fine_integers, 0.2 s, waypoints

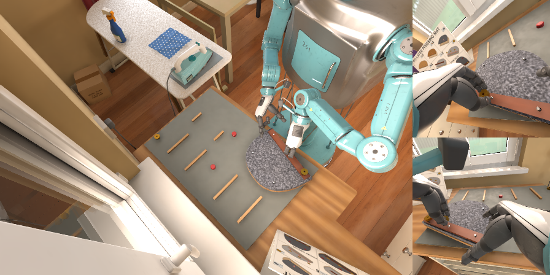R 361 60 85, -3 71 -70, 100 -2 -7, 72, tips 15 -12 123, 15 105 124, 6 44 75. L 375 175 91, 0 0 -100, -77 -64 0, 19, tips 15 -30 124, 23 -63 125, 7 -65 125. Base. Camera 795 418 1043, -17 -45 -88, -83 55 -12
36114,6048,8488,-17834,-16882,-6716,7153,1536,-1196,12305,1510,10549,12375,609,4365,7459,37461,17489,9125,-28414,13336,-1,1873,1512,-3021,12360,2320,-6257,12469,667,-6530,12527,0,0,0

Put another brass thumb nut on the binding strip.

36115,6047,8186,-17835,-16885,-6719,7152,1501,-1183,12285,1566,10577,12436,575,4338,7527,37480,17447,8921,-28413,13338,12,366,1562,-4155,12046,2268,-5973,12417,603,-5583,12158,6,-18,3
